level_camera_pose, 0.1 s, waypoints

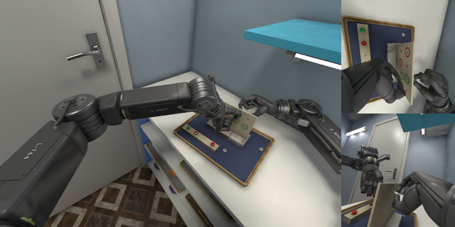R 241 343 398, -85 52 -9, -49 -71 51, 0, tips 14 30 90, 16 48 92, 5 37 57, -8 34 51, -18 34 46. L 220 343 364, 97 25 8, 26 -92 -28, 4, tips 14 -26 90, 15 -48 93, 5 -36 57, -8 -35 51, -18 -34 46. Base. Camera 449, 0 66 75, 100 0 0
R560586349415552491451429551000t500500500i500500500m500500500r500500500l500500500 L555586341597525508526408472004t500500500i500500500m500500500r500500500l500500500 B500500500

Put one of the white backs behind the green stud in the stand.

R560586349415552491451429551001t500503499i501496498 L555586342597525508526408472000t500498499i500503499
